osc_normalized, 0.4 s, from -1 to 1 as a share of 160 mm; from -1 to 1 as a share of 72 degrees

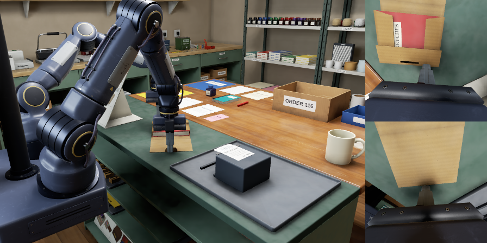R 430 -104 18, -6 -8 -100, 81 -58 0, 0. L 554 146 39, -6 -9 -99, -82 57 0, 0. Base. Camera -141 -934 481, 57 75 -34, 79 -61 -2

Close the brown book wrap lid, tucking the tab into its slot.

[0.001, 0.001, -0.045, 0.031, -0.021, 0.000, 1.00, 0.000, 0.000, 0.000, 0.000, 0.000, 0.000, 0.99, 0.000, 0.000, 0.000]
